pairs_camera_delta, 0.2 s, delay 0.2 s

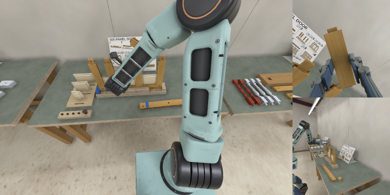R -28 -253 610, 32 -73 60, 40 -47 -79, 39. Base. Camera 728, 0 -61 -79

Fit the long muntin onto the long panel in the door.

position x=-63 y=-4 z=+11 rotation rx=-0.6 ry=+2.3 rz=-17.6 grip=-11 | base forward=+0 left=+0 turn_left=+0.0
